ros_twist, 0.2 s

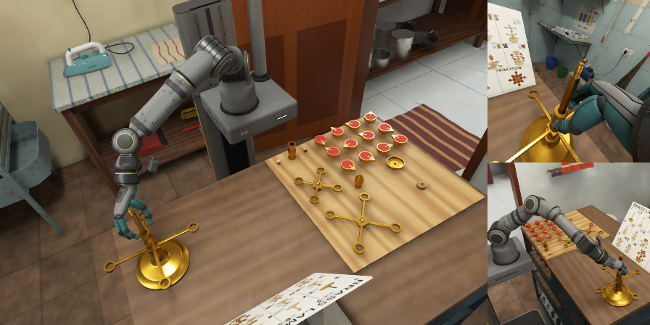R 463 -461 172, 41 20 -89, 44 -90 1, 35, tips 13 16 105, 18 63 105, 3 63 105. Base. Camera 1013 -363 830, -66 24 -71, 44 89 -12

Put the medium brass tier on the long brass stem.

twist: {linear: {x: -0.145, y: 0.044, z: 0.069}, angular: {x: -0.01, y: 0.02, z: 0.31}}
gripper: {position: 0.045}
thumb: {thumb_x: 0.000, thumb_y: 0.000, thumb_z: 0.000}
index: {index_x: 0.000, index_y: 0.005, index_z: 0.000}
middle: {middle_x: 0.000, middle_y: 0.006, middle_z: 0.000}
cmd_vel: {linear: {x: 0.000, y: 0.000}, angular: {z: 0.00}}
